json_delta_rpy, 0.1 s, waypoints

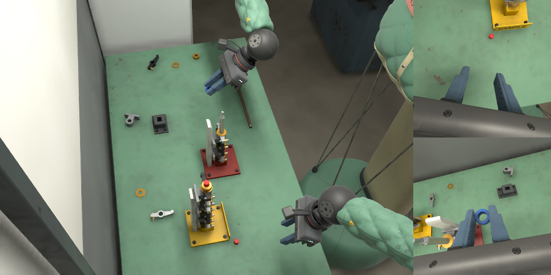R 675 -107 1031, 72 -1 -70, -1 -100 0, 22. L 565 349 940, 39 -15 -91, -34 -94 0, 40. Base. Camera 856 728 1981, -12 -56 -82, -98 20 0

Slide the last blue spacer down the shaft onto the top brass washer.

{"right": {"position": {"x": -16.2, "y": 101.2, "z": 33.8}, "rotation": {"roll": 0.1, "pitch": -0.1, "yaw": 0.7}, "grip": 0.13}, "left": {"position": {"x": 0.1, "y": -0.1, "z": 0.3}}, "base": {"forward": 0.0, "left": 0.1, "turn_left": 0.0}}
